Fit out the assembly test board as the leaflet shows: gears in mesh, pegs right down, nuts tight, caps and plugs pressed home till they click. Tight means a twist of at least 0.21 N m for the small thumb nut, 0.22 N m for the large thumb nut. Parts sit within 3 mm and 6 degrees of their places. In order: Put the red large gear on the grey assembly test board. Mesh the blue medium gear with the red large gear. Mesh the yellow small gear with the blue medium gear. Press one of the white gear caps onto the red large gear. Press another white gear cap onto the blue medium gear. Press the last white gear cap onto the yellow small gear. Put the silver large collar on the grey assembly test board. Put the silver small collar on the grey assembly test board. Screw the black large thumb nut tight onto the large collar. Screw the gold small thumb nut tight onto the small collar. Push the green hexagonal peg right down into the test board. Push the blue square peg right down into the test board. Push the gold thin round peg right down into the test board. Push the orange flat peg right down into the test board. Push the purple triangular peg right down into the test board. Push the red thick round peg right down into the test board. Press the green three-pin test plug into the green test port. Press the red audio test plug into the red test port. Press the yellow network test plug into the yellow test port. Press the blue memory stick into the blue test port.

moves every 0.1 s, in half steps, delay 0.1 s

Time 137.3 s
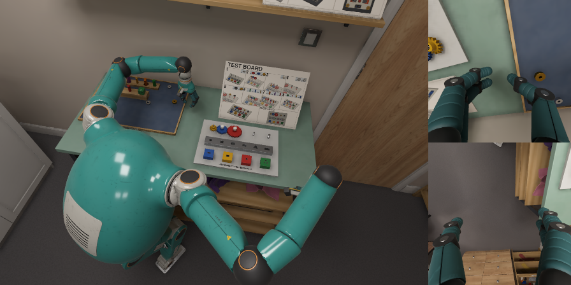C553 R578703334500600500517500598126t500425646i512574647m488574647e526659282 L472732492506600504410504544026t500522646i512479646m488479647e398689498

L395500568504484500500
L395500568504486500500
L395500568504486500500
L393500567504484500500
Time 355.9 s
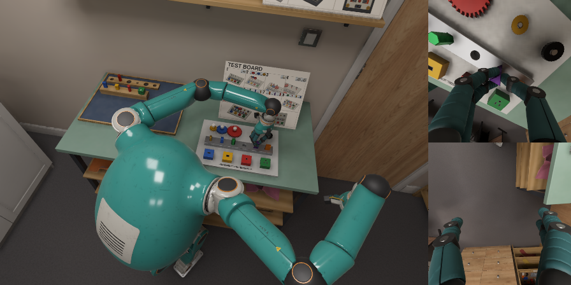C553 R607703327500600500518500598126t500425646i512574647m488574647e555660276 L561738434495600499593505536000t500509645i512492646m488492647e492678453

L501516498
L501508498
L501504498t500491496m500507497
L501502498t500489496i500508497m500508497
Lt500488494i500509496m500509496
Lm500510496
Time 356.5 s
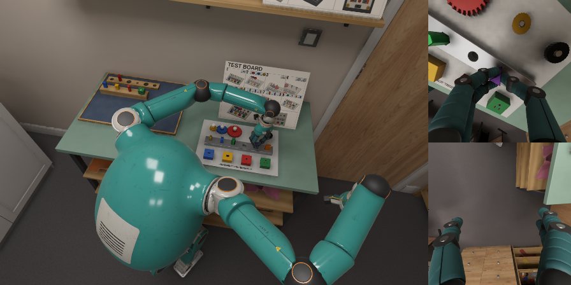C553 R607703327500600500518500598126t500425646i512574647m488574647e555660276 L561741434495600499593505536000t500508645i512492646m488492646e492680453

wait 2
Lt500494497i500505498m500505498
Lt500500501i500500501m500500501
Lt500501500i500498500m500498500
Lt500502500i500497500m500497500
Lt500503499i500496499m500496499
Lt500508500i500492500m500492500
L500500500t500510500i500488500m500488500
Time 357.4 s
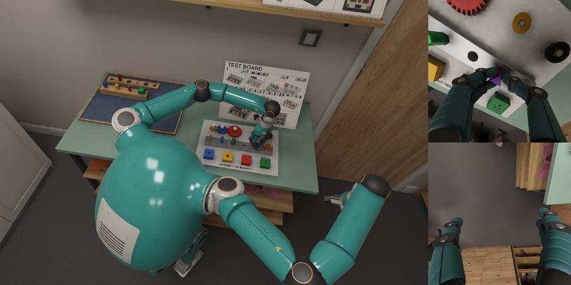C553 R607703327500600500518500598126t500425646i512574647m488574647e555660276 L561741434495600499593505536007t500512645i512488646m488488646e492680453

Li500488500m500491500
Li500495500m500496500
Li500500501
L500488500i500502500
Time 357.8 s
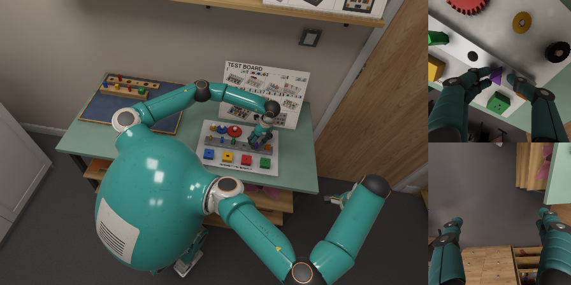C553 R607703327500600500518500598126t500425646i512574647m488574647e555660276 L561741434495600499593505536026t500521645i512478646m488479646e492680454

L500470500
L487454511i500501500
L460446531
L434452550
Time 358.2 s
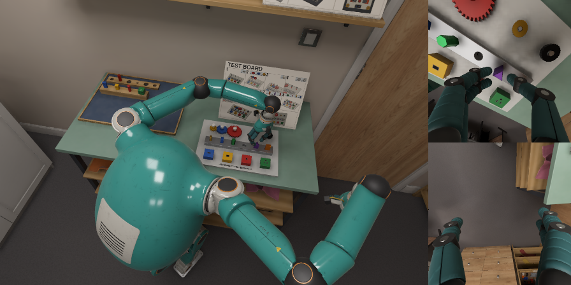C553 R608703327500600500518500598126t500425646i512574647m488574647e555660276 L559734435495600499593505536025t500521645i512479647m488479646e491677455

L414468565
L402484572
L398492574500500500500
L396498573e395492571
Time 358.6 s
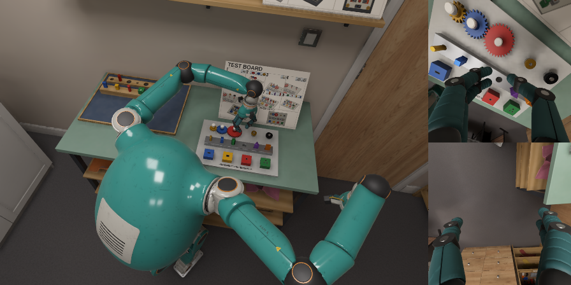C553 R607703327500600500518500598126t500425646i512574647m488574647e555660276 L539727449496600499593504536025t500521645i512479647m488479646e474671472

L396500573e391492559
L396502573e389494549
L397502572500500500500
L398500570
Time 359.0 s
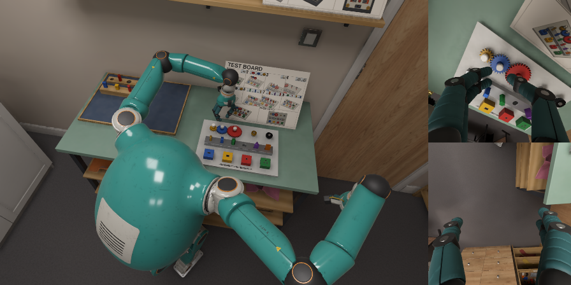C553 R607703327500600500518500598126t500425646i512574647m488574647e555659276 L516727466497600499593503536025t500521645i512479647m488479646e450669486

L396500569
L395500571
L396500569500500500500
L395500568
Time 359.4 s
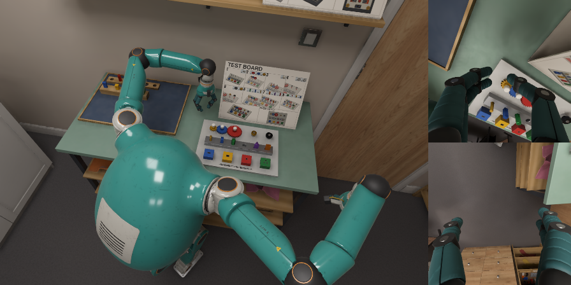C553 R607703327500600500518500598126t500425646i512574647m488574647e555659276 L493727481497600499593503536025t500521645i512479647m488479646e424670490

L395500568
L395500568500500500500e402492474
L395500568e406488467
L394498565
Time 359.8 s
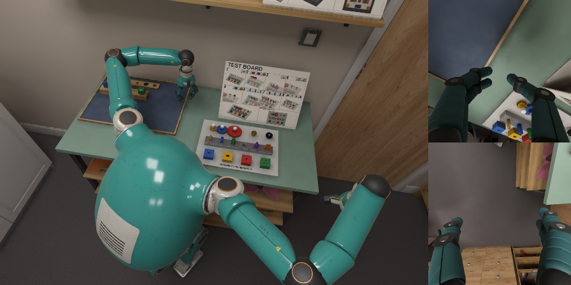C553 R607703327500600500518500598126t500425646i512574647m488574647e555659276 L469727496498600499593502536025t500521645i512479647m488479646e399670487

L394500565
L394502565503500499500
L394500565
L394498565
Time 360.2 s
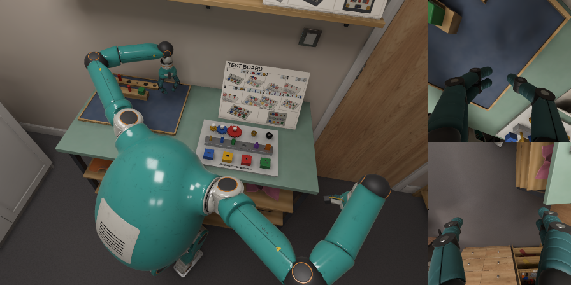C553 R607703327500600500518500598126t500425646i512574647m488574647e555660276 L445727510499600500593501536025t500521645i512479647m488479646e381669478

L393500562500500500500
L391500561
L390500563
L390500563503500499500
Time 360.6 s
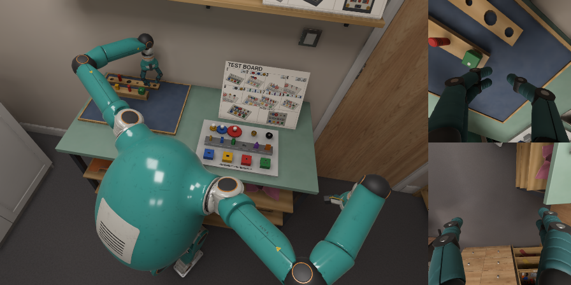C553 R607703327500600500518500598126t500425646i512574647m488574647e555660276 L421727524499600499593501536025t500521645i512479647m488479646e371668470

L391500561
L392502560
L391504559
L391508559
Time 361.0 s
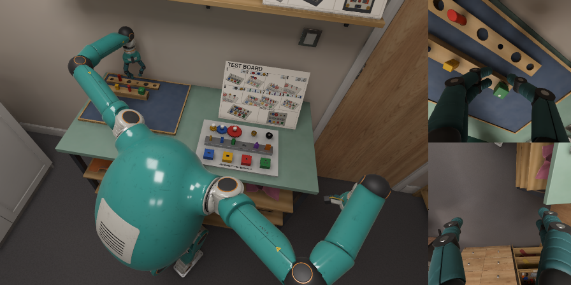C553 R607703327500600500518500598126t500425646i512574647m488574647e555660276 L396727537500600500593500536025t500521645i512479647m488479646e369668468

L397514555
L411520547502500501500
L435524535
L458524523
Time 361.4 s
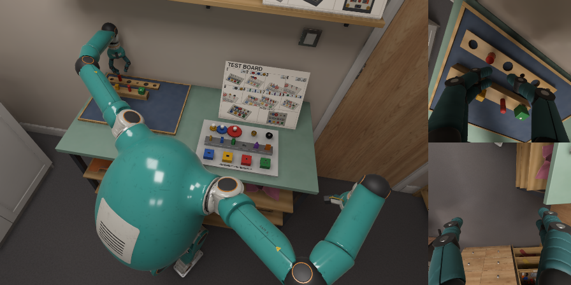C553 R607703327500600500518500598126t500425646i512574647m488574647e555660276 L375731548500600500593500536025t500521645i512479647m488479646e373671472

L480520512e512506511
L493514505e505500503
Le502498501
L500504500
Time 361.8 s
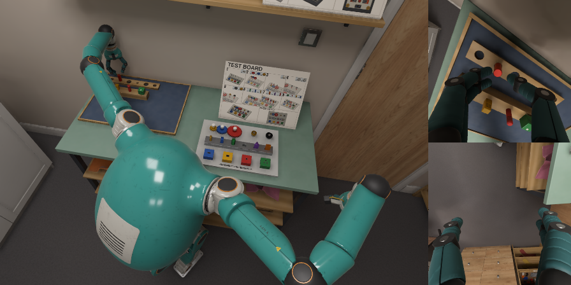C553 R607703327500600500518500598126t500425646i512574647m488574647e555659276 L371734550500600500593500536025t500521645i512479647m488479646e376673476

hold
hold
hold
L500512500501494498500
L499524497501488498500
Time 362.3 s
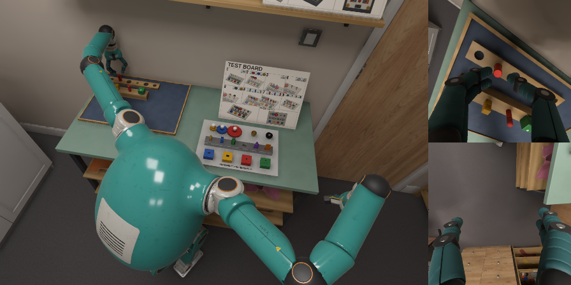C553 R607703327500600500518500598126t500425646i512574647m488574647e555659276 L371735550500600500593500536025t500521645i512479647m488479646e376673476

L499528497498490499500
L500526500
L502520501500498500500
L500512500
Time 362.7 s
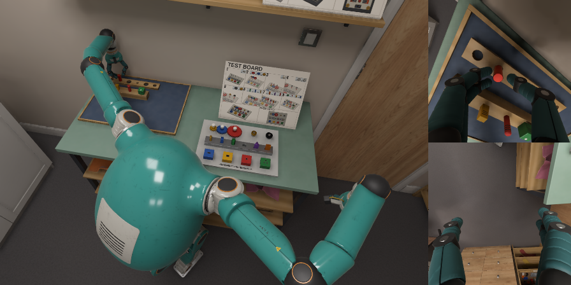C553 R607703327500600500518500598126t500425646i512574647m488574647e555659276 L371740550500600500591500542025t500521645i512479647m488479646e376675476

L500506500
L500504500
hold
hold
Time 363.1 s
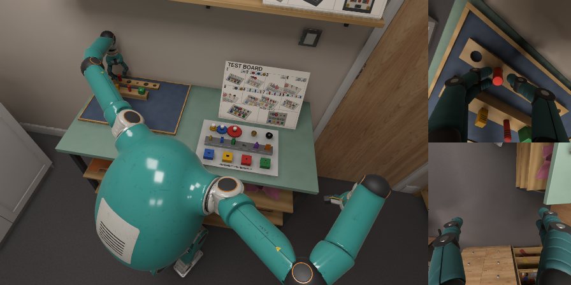C553 R607703327500600500518500598126t500425646i512574647m488574647e555659276 L371742550500600500591500542025t500521645i512479647m488479646e376675476

hold
Lt500496500i500505500m500505500
hold
Lt500496500i500505500m500505500
Lt500496500i500505500m500505500
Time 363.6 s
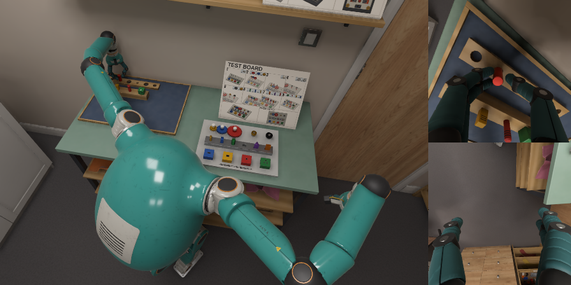C553 R607703327500600500518500598126t500425646i512574647m488574647e555659276 L371742550500600500591500542018t500518645i512483647m488483647e376675476

Lt500496500i500505500m500505500
Lt500496500i500505500m500505500
Lt500501500i500506500m500502500
Lt500497499i500503499m500502499
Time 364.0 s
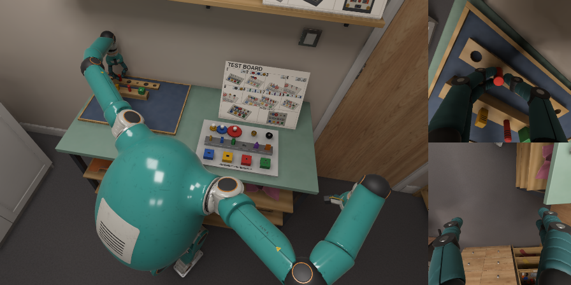C553 R607703327500600500518500598126t500425646i512574647m488574647e555659276 L371742550500600500591500542011t500515646i512488647m488487647e376675476

Lt500492496i500505497m500506497
Lt500487495i500506496m500508497
Lt500491497i500505498m500505498
Lt500491497i500506498m500506498
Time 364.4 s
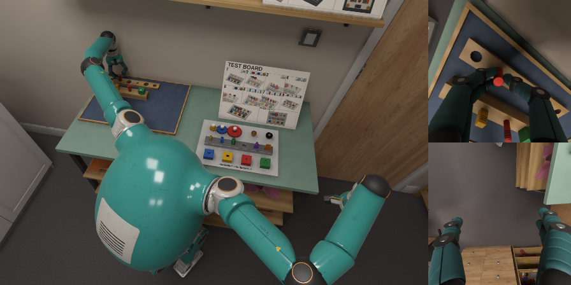C553 R607703327500600500518500598126t500425646i512574647m488574647e555659276 L371742550500600500591500542008t500514645i512489646m488488646e376675476

hold
Li500507497m500507497
Li500508497
L500492500m500508497
L500480500t500491496
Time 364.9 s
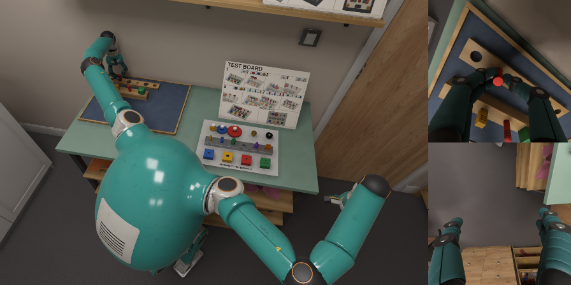C553 R607703327500600500518500598126t500425646i512574647m488574647e555659276 L371742550500600500591500542008t500513645i512488646m488488646e376675476

L504464497t500490496
L513450493
L538444484i500508497m500508497
L569450469
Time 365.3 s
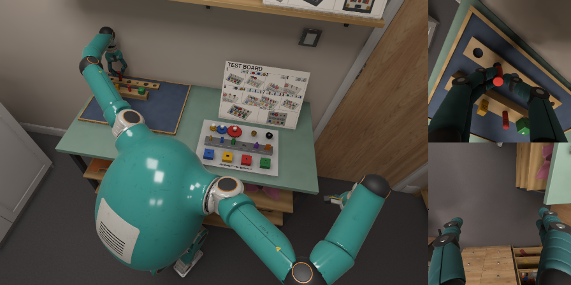C553 R607703327500600500518500598126t500425646i512574647m488574647e555659276 L372735549500600500591499542008t500513645i512489646m488488646e375673475

L594462458499498502500
L606476451t500489495i500509496m500509496
L609488446498498499500
L610494444498496499500
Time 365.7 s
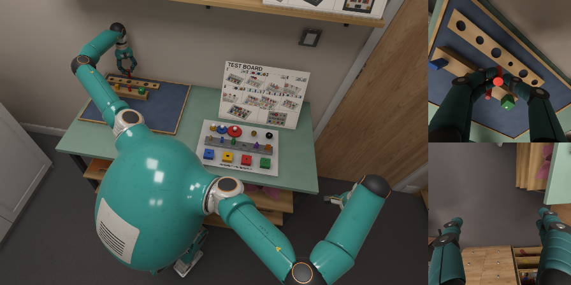C553 R607703327500600500518500598126t500425646i512574647m488574647e555659276 L391726541499600501590500543008t500513645i512489646m488488646e370668469

L610498444
L613500443498498499500
L609500441
L607500442498498499500
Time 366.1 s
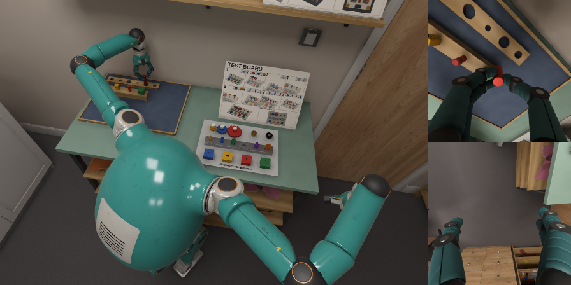C553 R607703327500600500518500598126t500425646i512574647m488574647e555659276 L416725529499600501589501545008t500513645i512489646m488488646e371668470

L608500440497496501500
L607500438e543496530
L605500437498498499500e549494531
L605498437498498499500
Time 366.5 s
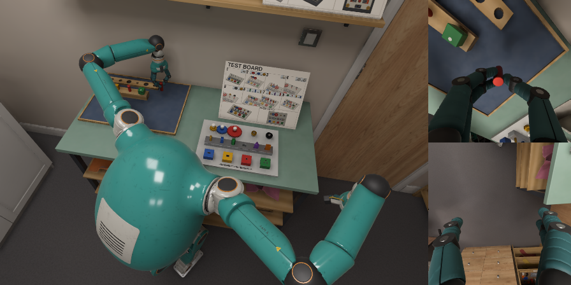C553 R607703327500600500518500598126t500425646i512574647m488574647e555660276 L443725514499600500589501547008t500513645i512489646m488488646e381668477

L604502434497496501500
L603500433
L601500432498498499500
L601500432498498499500
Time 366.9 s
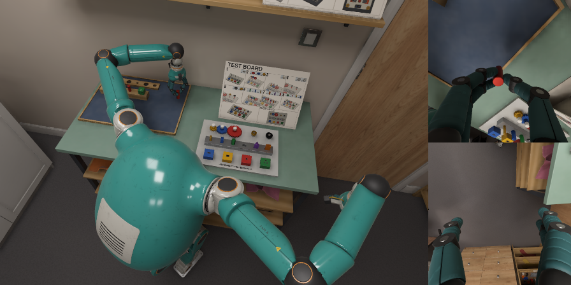C553 R607703327500600500518500598126t500425646i512574647m488574647e555660276 L463725501498600499588502548008t500513645i512489646m488488646e392669484

L603500428500498500500e591498525
L600500429500496500500e598492517
L598500428
L597500426498498499500
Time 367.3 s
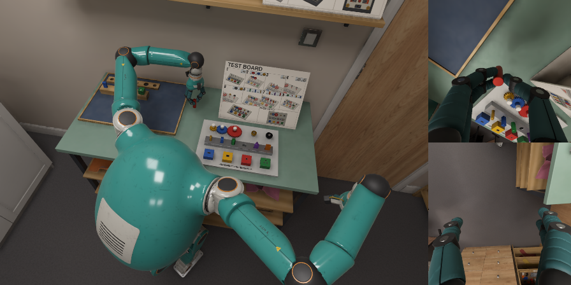C553 R607703327500600500518500598126t500425646i512574647m488574647e555660276 L486725486498600499587502550008t500513645i512489646m488488646e413669489

L598500424498498499500
L598498424500498500500
L597500423500496500500
L594500424e606496469
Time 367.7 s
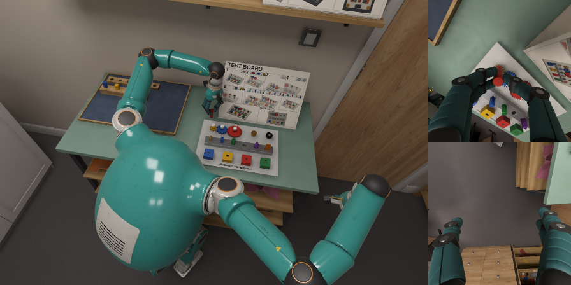C553 R607703327500600500518500598126t500425646i512574647m488574647e555659276 L508725469498600499586503551008t500513645i512489646m488488646e437669489

L592502423500498500500e604494459
L591504420500498500500e605498450
L589510421498498499500e598506446
L585514423498498499500e592508441
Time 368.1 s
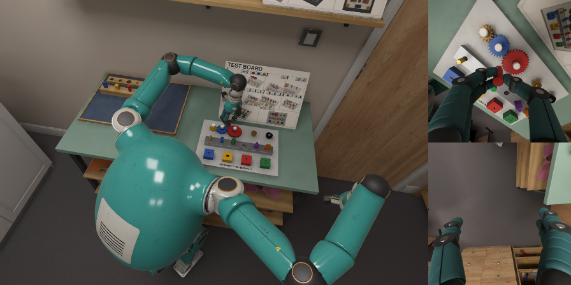C553 R607703327500600500518500598126t500425646i512574647m488574647e555659276 L532726449497600498584504553008t500513645i512489646m488488646e467669477

L569522435
L551526453
L531526472
L513522489
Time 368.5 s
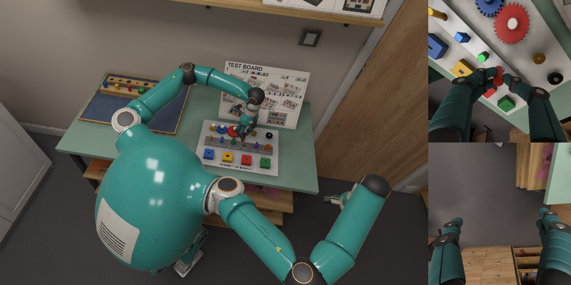C553 R608703327500600500518500598126t500425646i512574647m488574647e555659276 L545730438496600498584504554008t500513645i512489646m488488646e478671468

L502514496
L498508499
hold
hold
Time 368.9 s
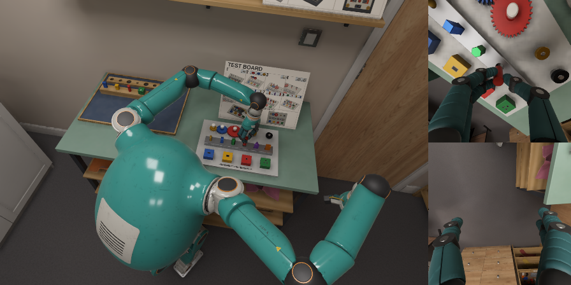C553 R607703327500600500518500598126t500425646i512574647m488574647e555659276 L547734436497600498584504554008t500513645i512489646m488488646e480673467

hold
hold
L500504500502500496500
L499506502505500496500
L497508501
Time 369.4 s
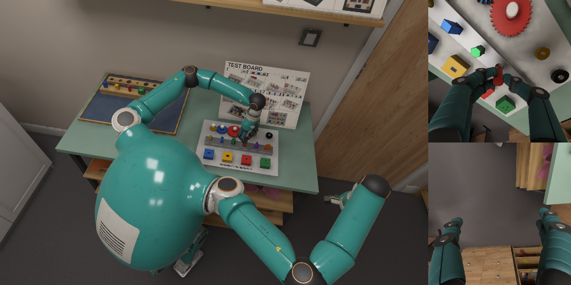C553 R607703327500600500518500598126t500425646i512574647m488574647e555659276 L547734436499600499584502554008t500513645i512489646m488488646e480673467

L497506501502500496500
L499508502
L500508500
L500510500
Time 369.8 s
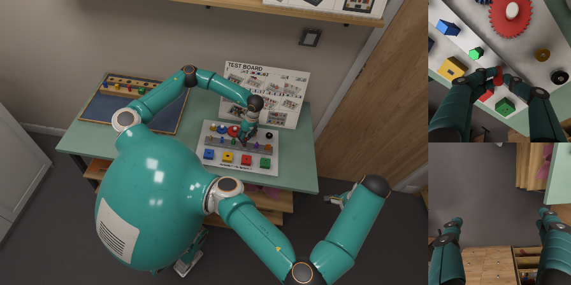C553 R607703327500600500518500598126t500425646i512574647m488574647e555659276 L546736436500600500584500554008t500513645i512489646m488488646e479673468

L500510500
hold
L500502500
hold
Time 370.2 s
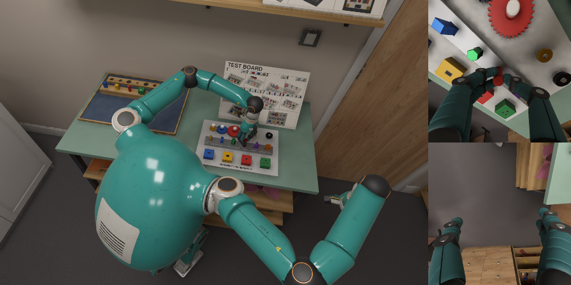C553 R607703327500600500518500598126t500425646i512574647m488574647e555659276 L546738436500600500584500554008t500513645i512489646m488488646e479674468

hold
L500508500
L500516500
L500520500
L500518500
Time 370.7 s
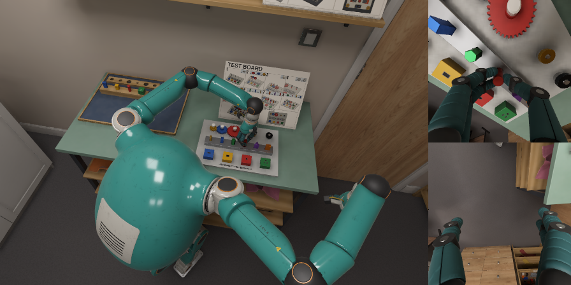C553 R607703327500600500518500598126t500425646i512574647m488574647e555659276 L546740436500600500584500554008t500513645i512489646m488488646e479675468

hold
L499500502
hold
L500500500
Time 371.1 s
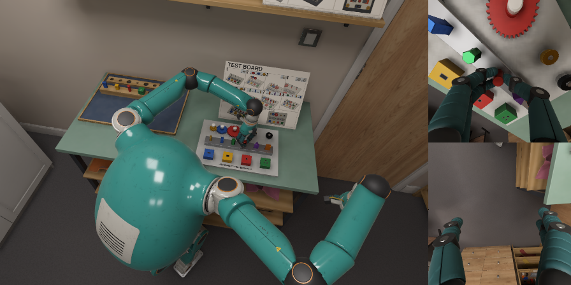C553 R607703327500600500518500598126t500425646i512574647m488574647e555659276 L546741436500600500584500554007t500513645i512489646m488488646e479676469

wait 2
Lt500494498i500504499m500505499
Lt500499500i500501500m500501500
Lt500502500i500499500m500499500
Lt500503500i500497500m500497500
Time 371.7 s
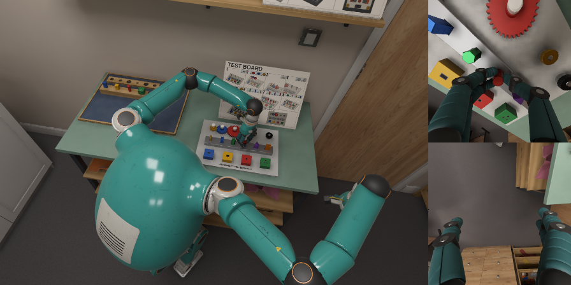C553 R607703327500600500518500598126t500425646i512574647m488574647e555659276 L546741436500600500584500554009t500514645i512488647m488487646e479676469

Lt500503500i500496500m500496500
Lt500508500i500490500m500491500
Lt500514500i500484500m500485500
Lm500488500
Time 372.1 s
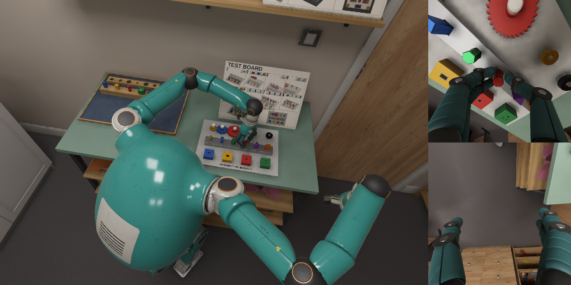C553 R607703327500600500518500598126t500425646i512574647m488574647e555659276 L546741436500600500584500554018t500518645i512484647m488483646e479676469

Lt500508500m500492500
hold
hold
hold
L500488500
